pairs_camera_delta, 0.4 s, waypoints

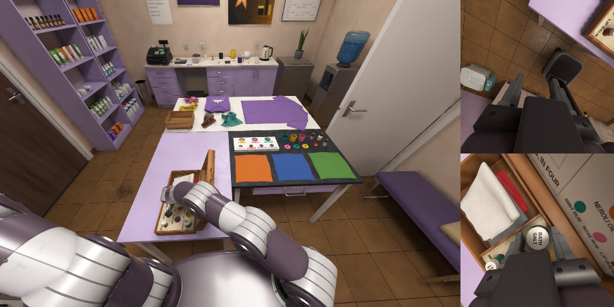R -224 256 856, 15 36 92, 93 26 -26, 56. L -465 394 548, 0 71 70, 93 -26 26, 56. Base. Camera 1666, 0 -71 -71

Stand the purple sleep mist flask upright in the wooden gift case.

R: position x=+0 y=-36 z=-44 rotation rx=+0.0 ry=-4.2 rz=-4.0 | base forward=+0 left=+0 turn_left=+0.0
